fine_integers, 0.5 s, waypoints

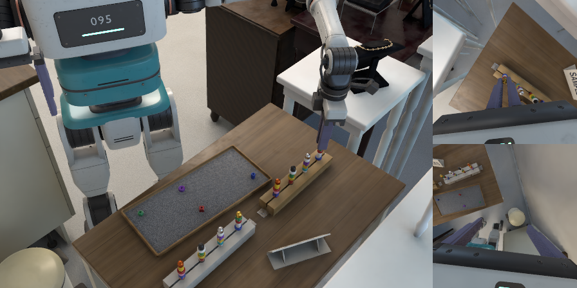R 425 -200 384, 0 0 -100, 0 -100 0, 128. L 424 489 96, 0 0 -100, 95 -31 0, 12. Camera 1153 -36 966, -66 21 -72, 30 95 0
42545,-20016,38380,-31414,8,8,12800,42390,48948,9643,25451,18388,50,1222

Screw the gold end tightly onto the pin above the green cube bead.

42547,-20015,38398,-31414,20,6,12800,42372,48966,9638,31304,2436,22,824
